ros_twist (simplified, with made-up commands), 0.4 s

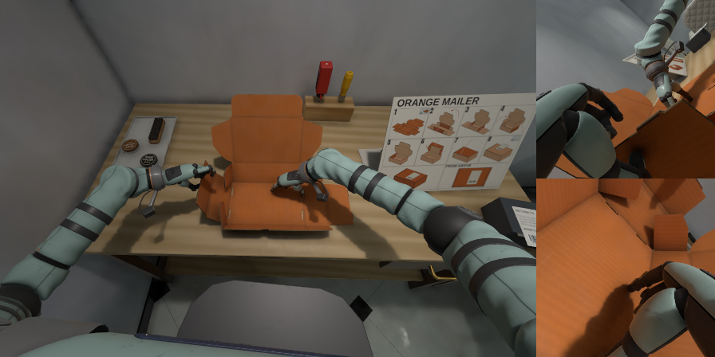R 477 -14 11, 4 1 -100, 11 99 2, 62, tips 13 -13 101, 13 87 104, 5 36 63. L 430 209 123, 27 -54 -80, -36 71 -61, 26, tips 13 -13 90, 13 -66 91, 5 -37 62. Base. Head 5 52. Camera 103 9 654, 55 5 -83, 9 -100 -1

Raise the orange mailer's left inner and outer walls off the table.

right_twist: {linear: {x: 0.000, y: 0.000, z: 0.000}, angular: {x: 0.00, y: 0.00, z: 0.00}}
right_gripper: {position: 0.047}
right_thumb: {thumb_x: 0.002, thumb_y: 0.003, thumb_z: 0.000}
right_index: {index_x: 0.000, index_y: 0.000, index_z: 0.000}
right_middle: {middle_x: 0.000, middle_y: 0.000, middle_z: 0.000}
left_twist: {linear: {x: 0.008, y: -0.149, z: 0.025}, angular: {x: -0.17, y: -0.06, z: -0.13}}
left_gripper: {position: 0.026}
left_thumb: {thumb_x: 0.002, thumb_y: 0.000, thumb_z: 0.000}
left_index: {index_x: 0.000, index_y: 0.000, index_z: 0.000}
left_middle: {middle_x: 0.000, middle_y: 0.000, middle_z: 0.000}
cmd_vel: {linear: {x: 0.000, y: 0.000}, angular: {z: 0.000}}
head: {pan: 0.00, tilt: 0.00}
